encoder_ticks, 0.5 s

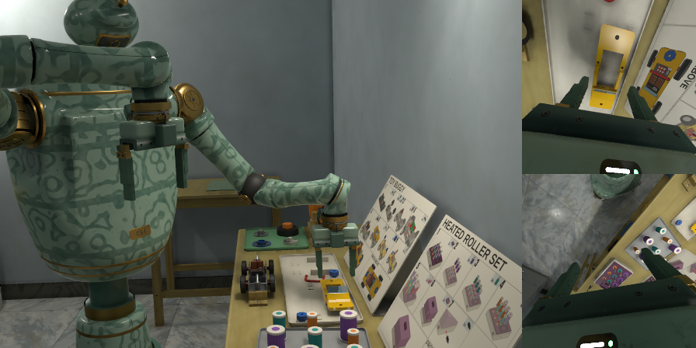R joints 118 38 -101 116 -104 104 -137, 387 -139 386, 0 0 -100, 0 100 0, 110. L joints 22 32 -12 88 77 -123 2, 447 369 80, 2 0 -100, 77 63 2, 70. Torso joints 407. Base. Camera 1130 -748 569, -62 76 -17, 78 63 -4
3386,2479,901,3369,865,3226,493,110,2302,2410,1909,3054,2921,648,2066,70,407,0,0,2048

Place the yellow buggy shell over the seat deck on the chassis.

3386,2479,902,3369,865,3226,493,110,2300,2404,1904,3039,2901,671,2049,70,407,0,0,2048
